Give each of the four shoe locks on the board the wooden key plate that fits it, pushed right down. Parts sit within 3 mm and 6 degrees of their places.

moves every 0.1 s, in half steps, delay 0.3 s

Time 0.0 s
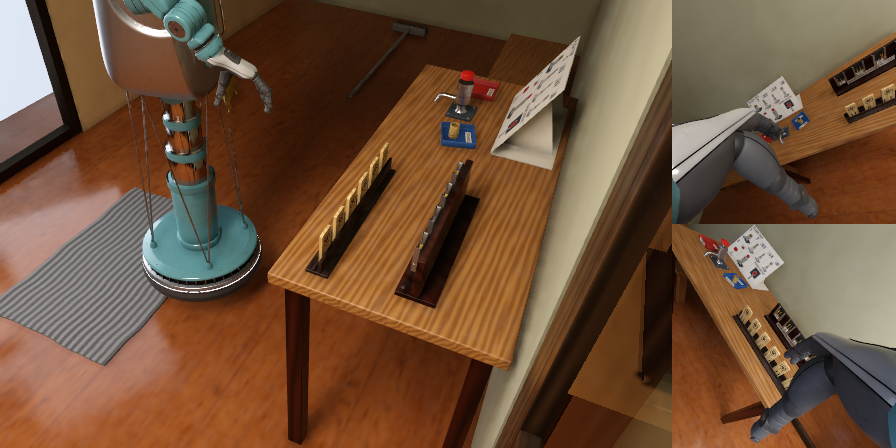C541 R457665545500600500600500494096t515488623i521606624m504606625e379571557 L487626654500600500400500506096t515512623i521394624m504394625e464587729

hold
B501498499
B503493497
B507486494
B511478491
B514471489
B517465486
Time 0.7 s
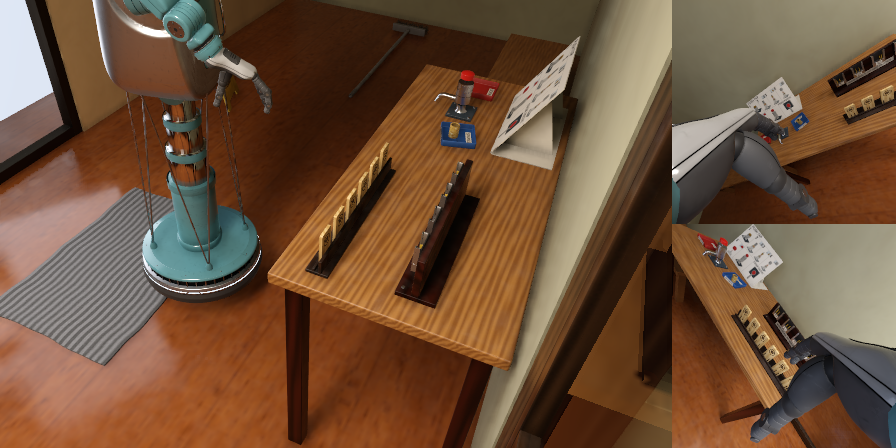C541 R456665542500600500600500493096t515488623i521606624m504606625e380570554 L487626651500600500400500507096t515512623i521394624m504394625e466587725

B519459483
B521454481
B524449480
B526445478
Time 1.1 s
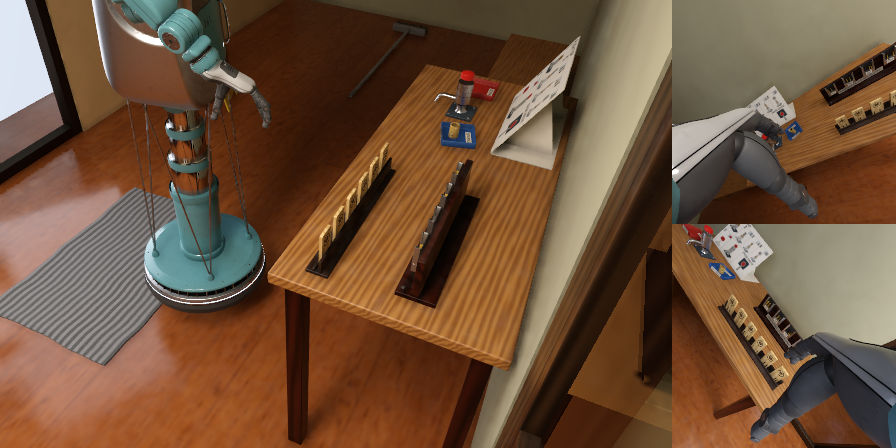C541 R457665523500600500599500488096t515488623i521606624m504606625e381571539 L493626631500600500401500512096t515512623i521394624m504394625e475587706

B527442477
B528440476
B528438475
B529437474
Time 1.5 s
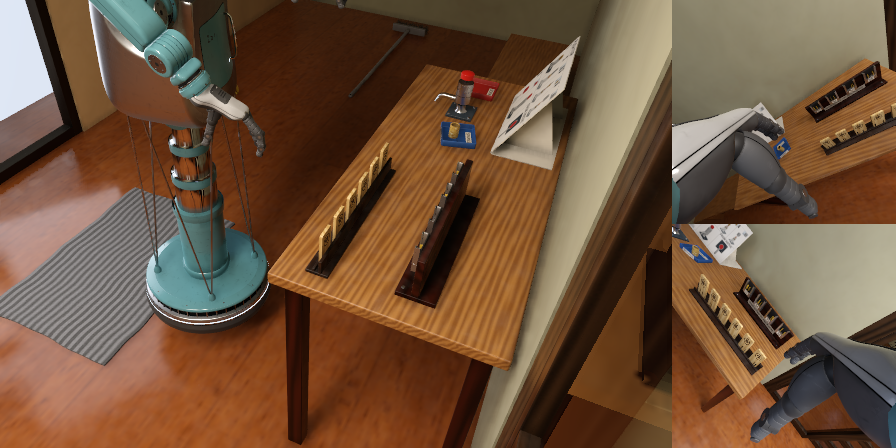C541 R457665494500600500598500482096t515488623i521606624m504606625e382571514 L500627598500600500402500518096t515512623i521394624m504394625e486587675

B529437474
B529438475
B528440476
B527442477
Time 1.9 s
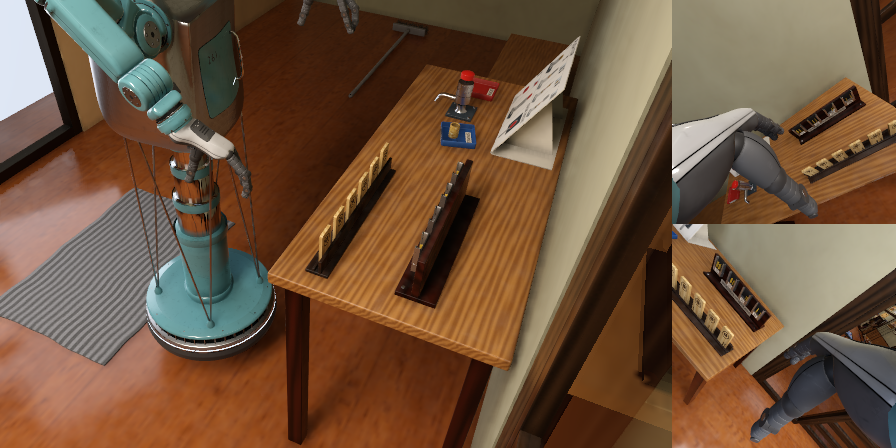C541 R453665459500600500597500474096t515488623i521606624m504606625e380571486 L504626561500600500403500526096t515512623i521394624m504394625e497587638

B525445478
B523449479
B522454481
B520460484
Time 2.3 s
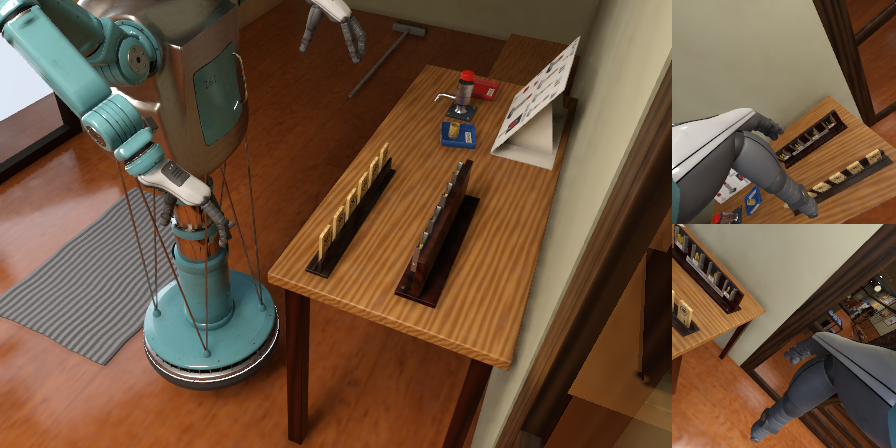C541 R447665425500600500594500466096t515488623i521606624m504606625e377571460 L506627521500600500406500534096t515512623i521394624m504394625e505587603

B516466486
B513472488
B510478491
B507485494
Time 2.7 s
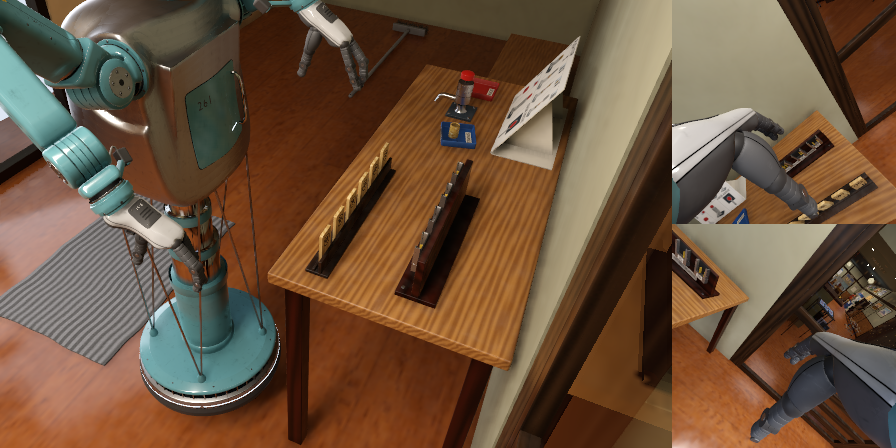C541 R443665406500600500593500462096t515488623i521606624m504606625e373571442 L506627500500600500407500538096t515512623i521394624m504394625e509587578

B504492497
hold
hold
hold
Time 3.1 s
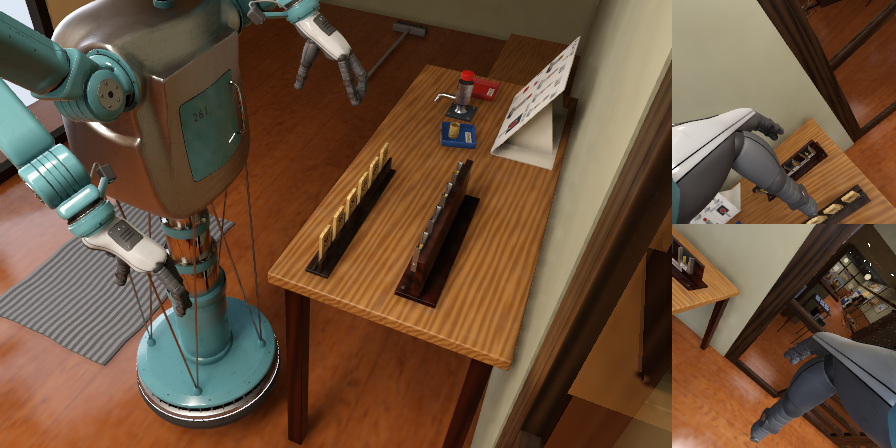C541 R440666397500600500592500460096t515488623i521606624m504606625e372571435 L505627490500600500408500540096t515512623i521394624m504394625e510587568

hold
hold
hold
hold
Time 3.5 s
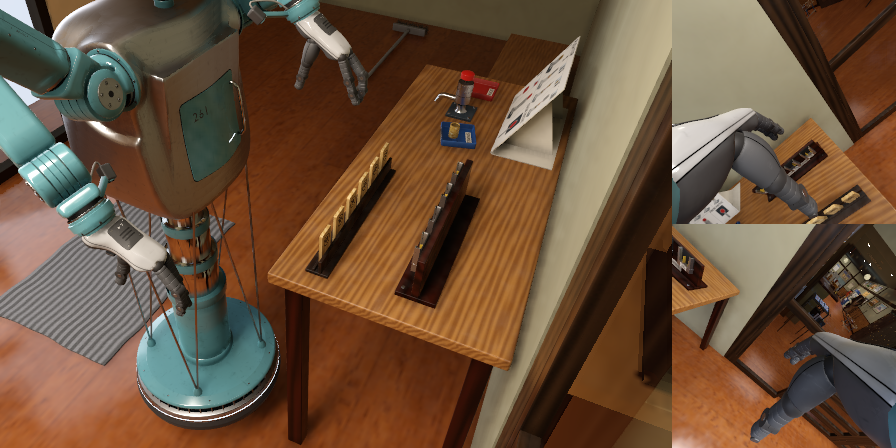C541 R440665398500600500592500460096t515488623i521606624m504606625e372571435 L505626491500600500408500540096t515512623i521394624m504394625e510587569

hold
hold
Li501500500m501500500
Li502500500
Lm502500500
Li502500500
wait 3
L500506503500510500500t500498501i500506501m500503500
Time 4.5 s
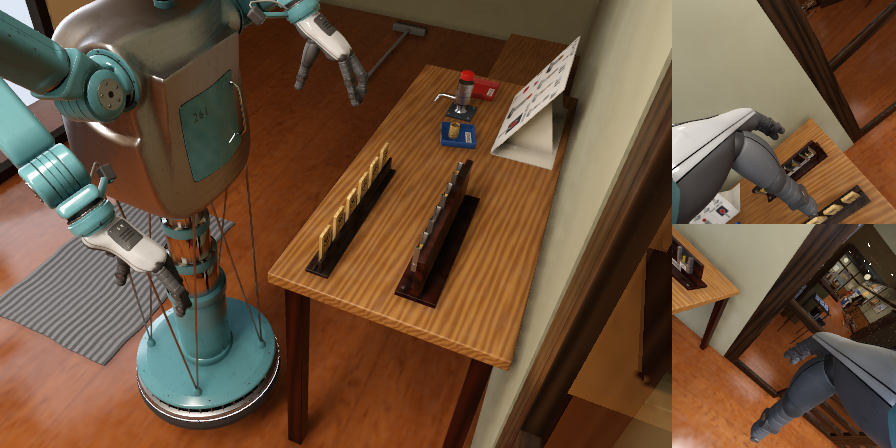C541 R440665398500600500592500460096t515488623i521606624m504606625e372571435 L505626490500600500408500540096t515512623i524395624m506394625e510587568

L502516506500522500500t500492501i500511501m500508500
L506532511500540500500t500488501i500514501m500512500
L507548515500560500500t500487501i500512500m500512500
L507564522500584500500t500490501i500511500m500512500
L509580528501600502500t500495499i500511500m500512500e542592586
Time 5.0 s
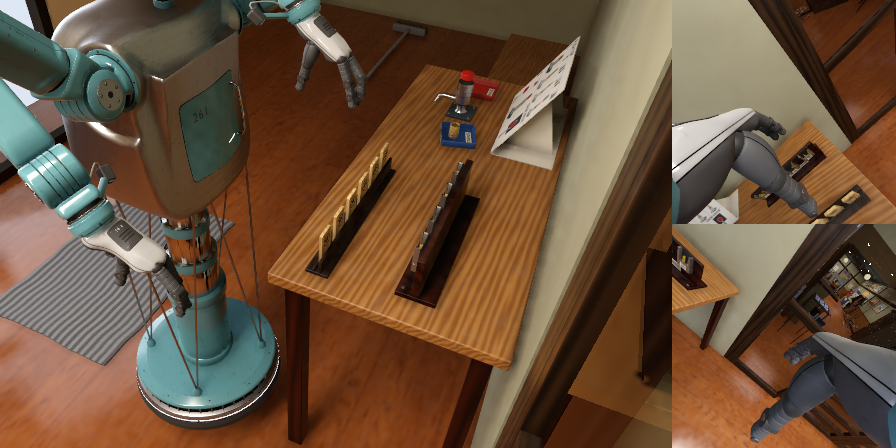C541 R440665398500600500592500460096t515488623i521606624m504606625e372571435 L506629491500600500413500550093t515509624i524403626m506399625e513591573

L512592531501604502500t500497498i500511500m500512500e532600579
L510600533500602500500t500493499i500511500m500512500e520600568
L511604530498600501500t500490500i500506500m500512500
L511606530500598500500t500489500i500506500m500505500
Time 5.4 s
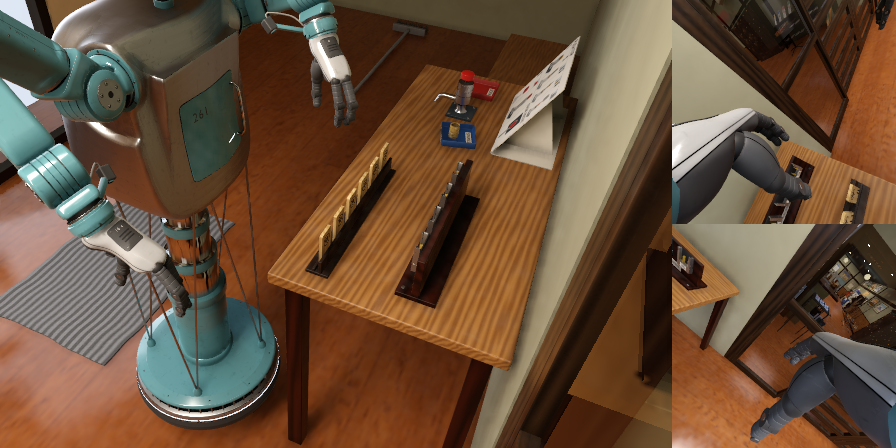C541 R440665398500600500592500460096t515488623i521606624m504606625e372571435 L507643496500600501459499591065t515496625i524417626m506414625e522609589

L512610531500598500500t500489500i500504500m500505500
L512614531500600500500t500498500i500502500m500501500
L510616533499606498500t500490499i499507499m500508499
L512616534499610498500t500497500i500501500m500502500
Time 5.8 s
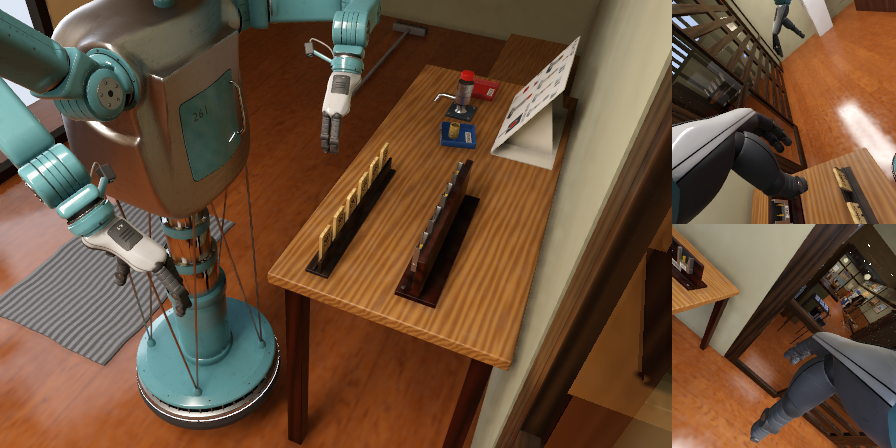C541 R440665398500600500592500460096t515488623i521606624m504606625e372570434 L509665503500600501530500596045t515486625i524426626m506425625e523629595

L512614534499614498500t500495500
L510604533500614500500t500491498i500502499m500503499
L509588528500608497500t500499500i500499500m500499500
L509568524500592497500
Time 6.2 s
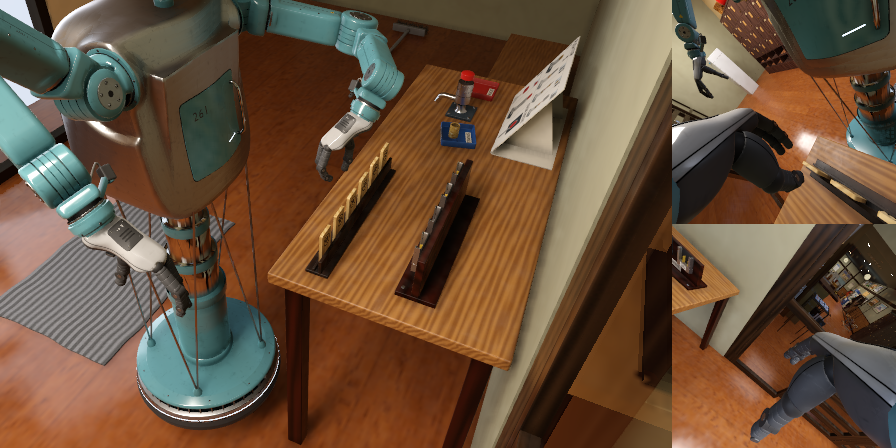C541 R440665398500600500592500460096t515488623i521606624m504606625e372570434 L512690510499600500588501548033t515479624i523431625m506430625e521644585

L508550519500574497500
L507534512500552497500
L505522506500532497500i500499500
hold
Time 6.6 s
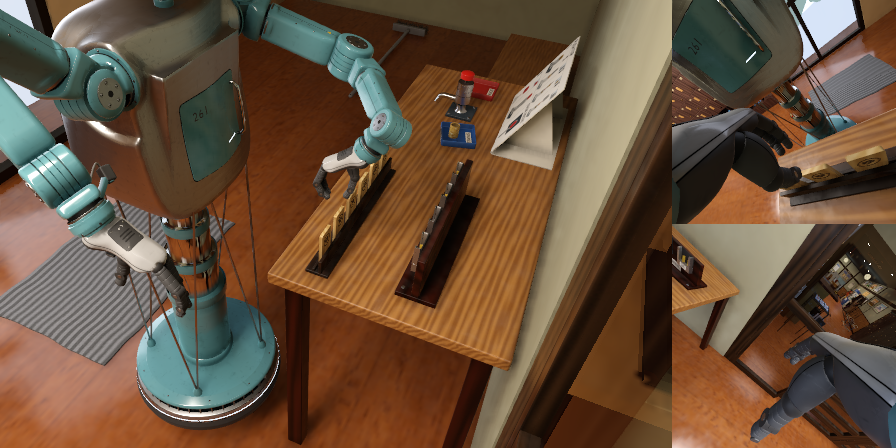C541 R440665398500600500592500460096t515488623i521606624m504606625e372570434 L514708516499600500598501478032t515476624i524430625m506430625e518650572

L500502500
hold
L500500500500500500500
hold
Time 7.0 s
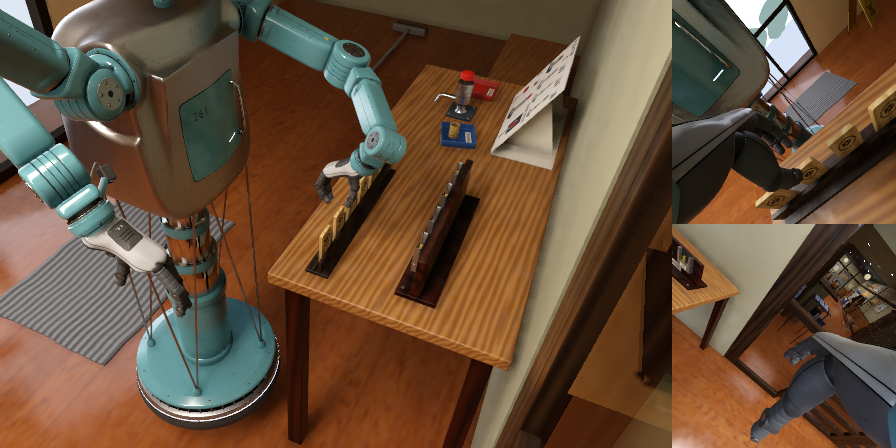C541 R440665398500600500592500460096t515488623i521606624m504606625e372570434 L514712517500600500591500459033t515477624i524429625m506429625e517650569

hold
L502512496t500497500i500503500m500503500e501498492
L505528493t500495500i500505500m500504500
L503540495m500505500
L502542499t500496500i500505500m500505500
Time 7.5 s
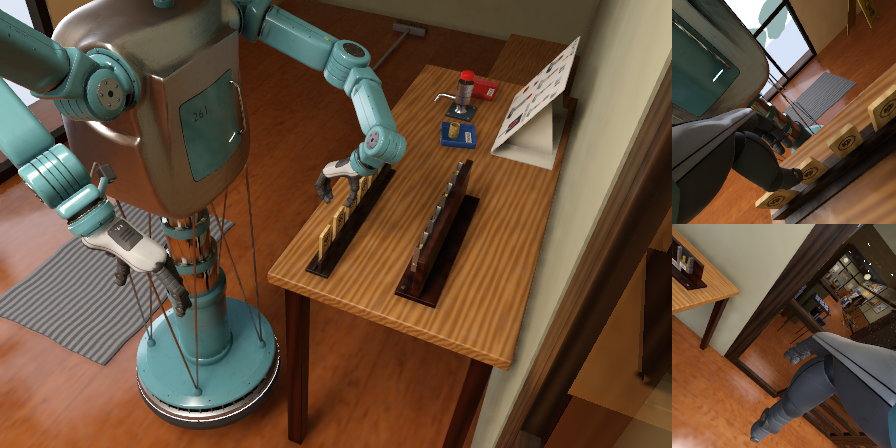C541 R440665398500600500592500460096t515488623i521606624m504606625e372570435 L515713517500600500591500459031t515476624i524430625m506430625e517650568

L500536500t500496500i500505500m500504500
L500526500t500496500i500505500m500505500
L500514500t500496500i500505500m500505500
Lt500496500i500505500m500505500
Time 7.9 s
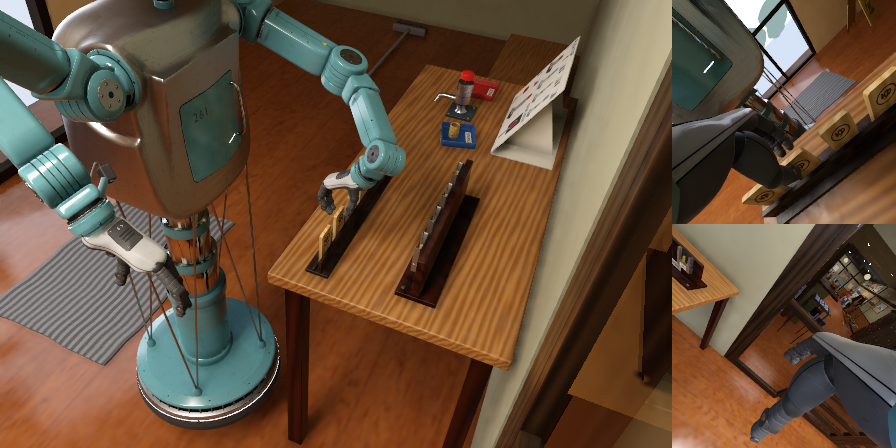C541 R440665398500600500592500460096t515488623i521606624m504606625e372571435 L515721516500600500591500459020t516471624i524436625m506436625e515654566

Lt500496500i500505500m500505500
Lt499496500i500505500m500505500
Lt499496500i500506500m500505500
Lt500496500i500506500m500505500
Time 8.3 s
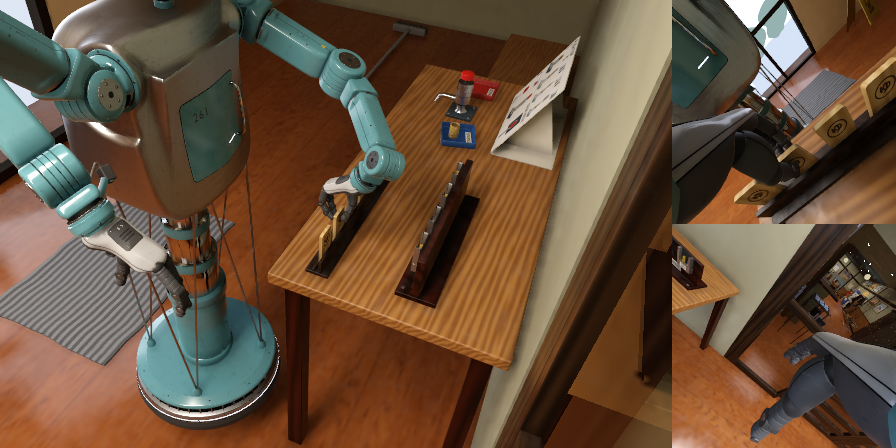C541 R440665398500600500592500460096t515488623i521606624m504606625e372571435 L515722516500600500591500459011t516467624i524441626m506441625e514654565

Lt500499500i500503500m501500500
Lt501495499i499502499m500501499
L500500500t501490497i499503498m500503498
L500492500t501487495i499505497m499505497
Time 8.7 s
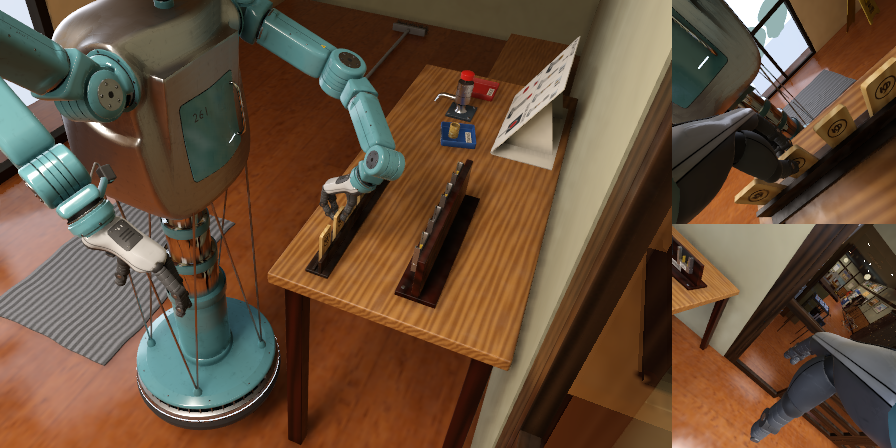C541 R440665398500600500592500460096t515488623i521606624m504606625e372571435 L515722516500600500591500459005t515466625i524446626m506445626e514654565

L500480500t501489496
L500460500t501488496i499507497m499506497
L501442502i498507498m500506498
L507424502500492500500
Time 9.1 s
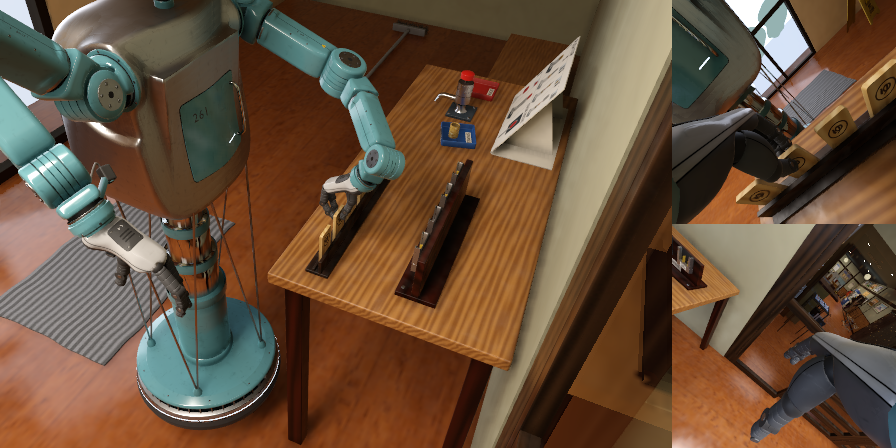C541 R440665398500600500592500460096t515488623i521606624m504606625e372571435 L515719516500600500591500459003t515464624i524445625m506445625e515654566

L515412506500480500500e522456528
L530410515500460500500e523454545
L544412524501440502500e521460562
L563426535501418502500e517470580
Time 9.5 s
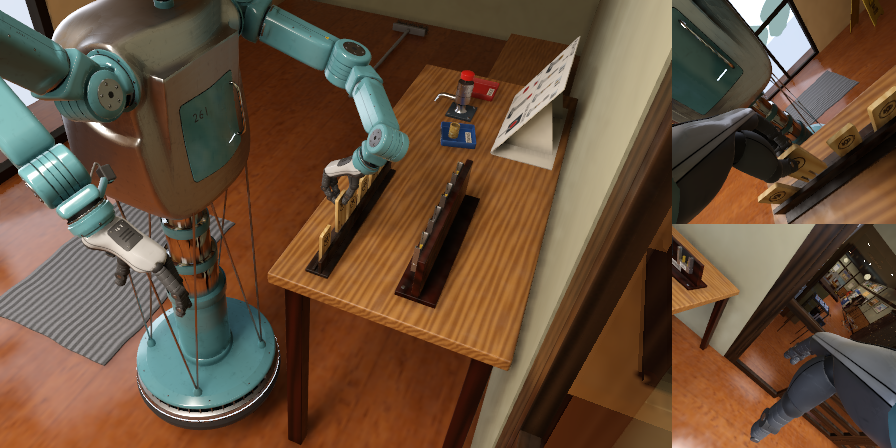C541 R440665398500600500592500460096t515488623i521606624m504606625e372571435 L517703517501600500595499468003t515464624i524446626m507445625e518647570

L579444542500402500500e511478598
L594464548500392500500e502486603
L602482555500388500500e494492602
L607494558500386500500e487494597
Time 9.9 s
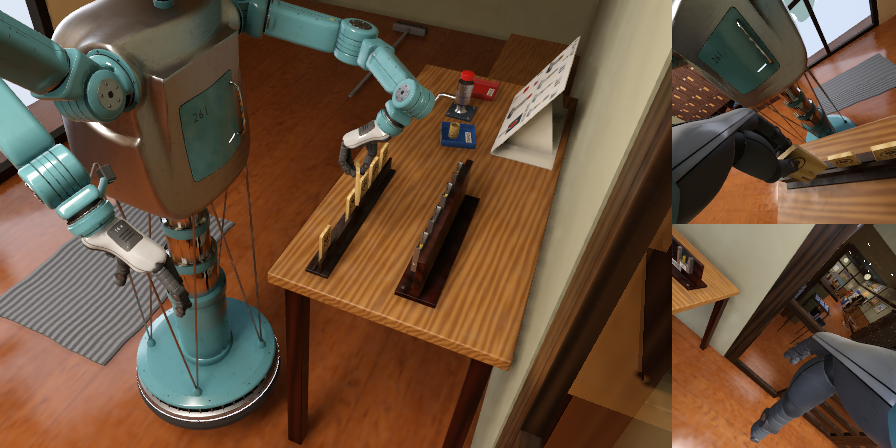C541 R440665398500600500592500460096t515488623i521606624m504606625e372571435 L529689523500600500598500521003t515464624i524446626m507445625e522640587

L609498557500386500500e484494586
L610502556499386498500e481494579
L610504556499386498500e479492567
L609502557502386499500e481488553
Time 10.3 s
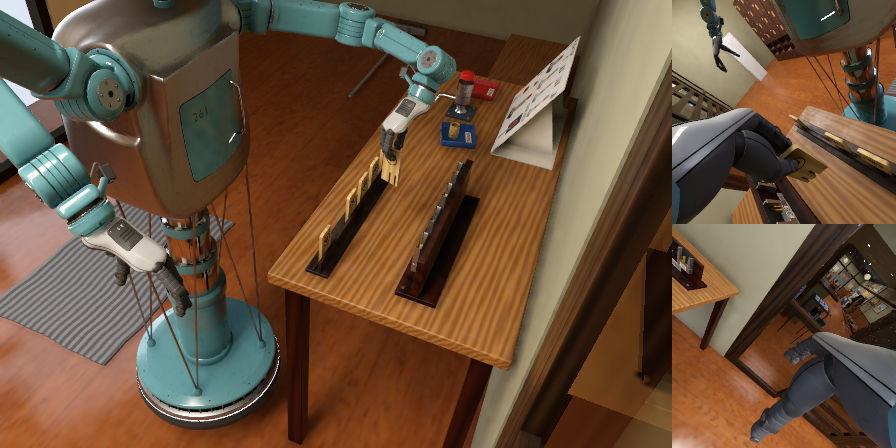C541 R440665398500600500592500460096t515488623i521606624m504606625e372571435 L551687535500600501550500586003t515464624i524446626m507445625e520638606

L607504555502386499500e485482540
L599504552500386497500
L589504545500392497500
L573502534500408497500
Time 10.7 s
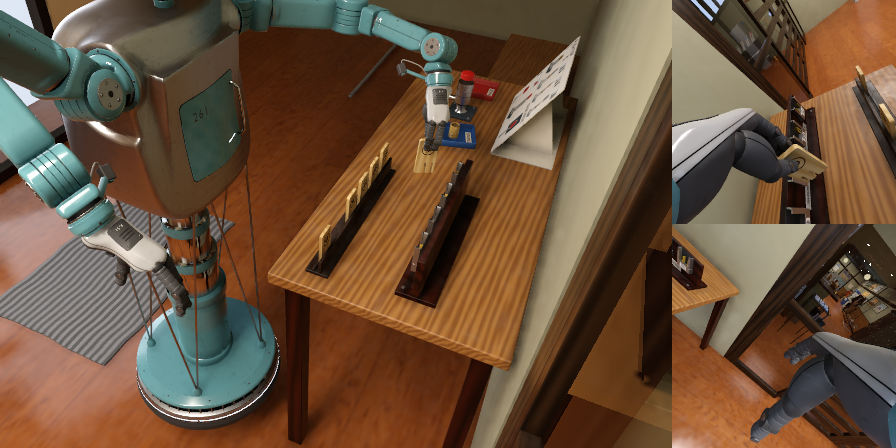C541 R440665398500600500592500460096t515488623i521606624m504606625e372571435 L575687547499600500469499595003t515464624i524446626m507445625e517636618

L557502527500426497500
L539502517502448499500
L523504510502468499500
L511502504502484499500
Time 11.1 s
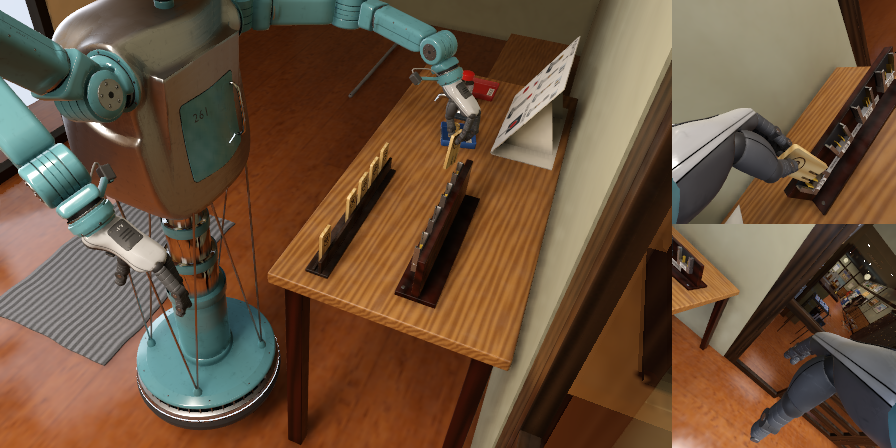C541 R440665398500600500592500460096t515488623i521606624m504606625e372571435 L590688555500600499416500555003t515464624i524446626m507445625e517633618

hold
hold
hold
L502504499501498494500
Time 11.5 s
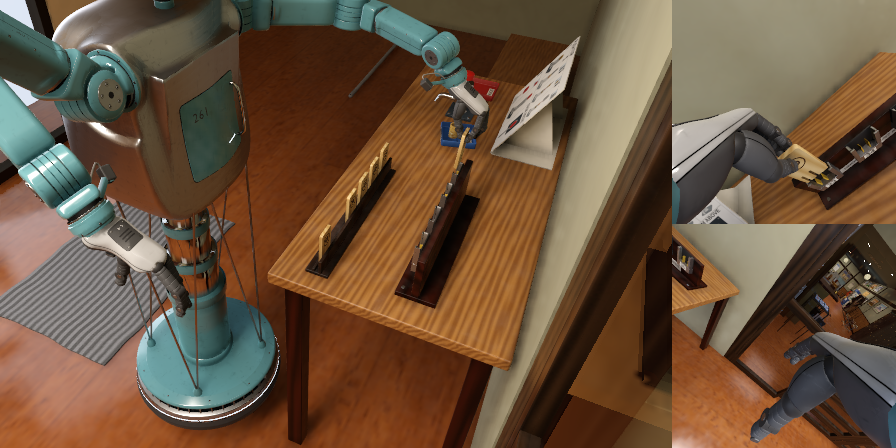C541 R440665398500600500592500460096t515488623i521606624m504606625e372571435 L594688557500600500409500541003t515464624i524446626m507445625e518633616

L502510499501496492500
L500512500
L500512500499500498500
L500512500
